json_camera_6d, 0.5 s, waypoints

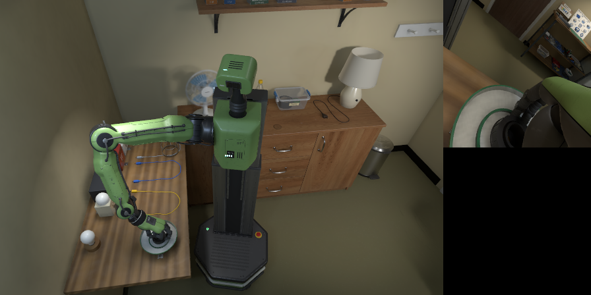R -272 384 1140, -2 81 59, 100 2 0, 51, tips 14 13 124, 25 80 125, 7 80 125, -10 41 61. Base. Camera 1120, 0 -73 -68
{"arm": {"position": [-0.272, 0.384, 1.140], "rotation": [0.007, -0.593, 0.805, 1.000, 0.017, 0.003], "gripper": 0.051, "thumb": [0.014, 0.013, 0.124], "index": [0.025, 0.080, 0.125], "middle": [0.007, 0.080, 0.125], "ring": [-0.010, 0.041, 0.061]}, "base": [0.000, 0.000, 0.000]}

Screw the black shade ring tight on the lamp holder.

{"arm": {"position": [-0.267, 0.385, 1.141], "rotation": [0.871, -0.350, 0.345, 0.491, 0.586, -0.644], "gripper": 0.037, "thumb": [0.018, 0.038, 0.120], "index": [0.023, 0.067, 0.123], "middle": [0.006, 0.068, 0.123], "ring": [-0.010, 0.042, 0.057]}, "base": [0.000, 0.000, -0.001]}
